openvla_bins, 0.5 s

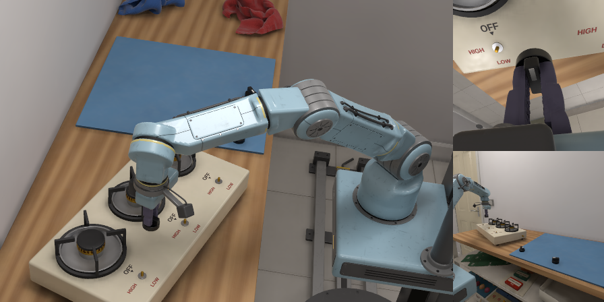R -158 138 1485, -11 77 63, 44 -53 72, 10. Base. Camera 1252, 9 -76 -64

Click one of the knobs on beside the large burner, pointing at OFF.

128 128 128 128 128 128 0 129 180 128
